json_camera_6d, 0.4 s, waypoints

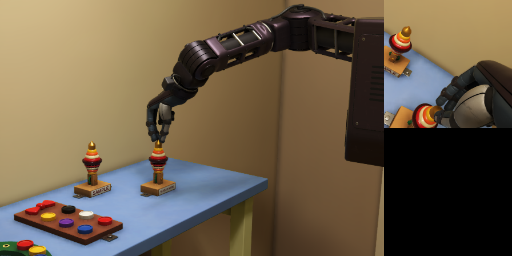R -72 19 1287, -5 98 18, -70 -17 69, 5, tips 13 31 105, 20 48 106, 5 48 106, -8 34 55, -19 34 49. Camera 424, 2 -98 -22
{"arm": {"position": [-0.072, 0.019, 1.287], "rotation": [-0.708, 0.090, -0.700, -0.704, -0.167, 0.690], "gripper": 0.005, "thumb": [0.013, 0.031, 0.105], "index": [0.020, 0.048, 0.106], "middle": [0.005, 0.048, 0.106], "ring": [-0.008, 0.034, 0.055], "little": [-0.019, 0.034, 0.049]}}

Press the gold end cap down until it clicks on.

{"arm": {"position": [-0.072, 0.023, 1.288], "rotation": [-0.708, 0.090, -0.700, -0.704, -0.167, 0.691], "gripper": 0.005, "thumb": [0.013, 0.030, 0.105], "index": [0.019, 0.048, 0.106], "middle": [0.005, 0.048, 0.106], "ring": [-0.009, 0.033, 0.055], "little": [-0.018, 0.032, 0.050]}}
